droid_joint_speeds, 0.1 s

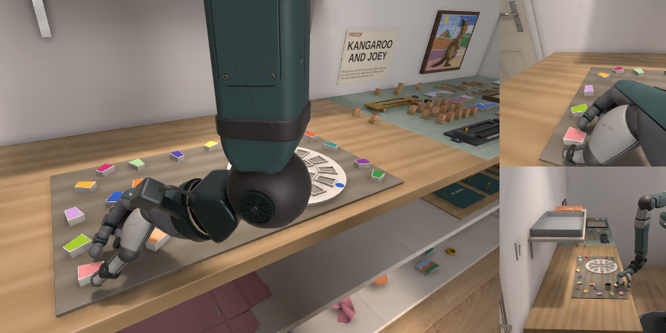R joints -39 83 104 -63 58, 448 363 38, 6 70 -71, 100 -6 2, 17, tips 15 24 125, 15 69 125, 6 43 74. Torso joints 860. Base. Camera 134 352 318, 74 -46 -48, -51 -86 4

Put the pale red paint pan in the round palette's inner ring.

[0.01, 0.03, -0.14, 0.11, 0.00, 0.83, 0.000, 0.000, 0.000, 0.000, 0.000, 0.000, 0.000, 0.000, 0.000, 0.000, 0.000, 0.000, 0.00]
